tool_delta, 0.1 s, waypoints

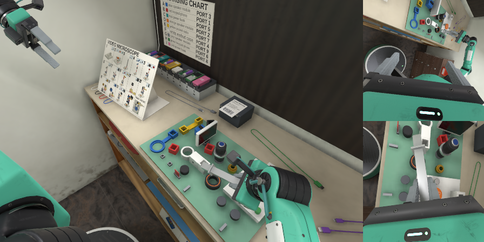R 145 525 298, -19 82 54, 53 -38 76, 20. L -384 245 552, 61 76 -22, 57 -62 -54, 110. Camera 651, -2 68 73, 100 3 0

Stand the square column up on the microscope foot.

R484550485487475452480 L500500500500500500500
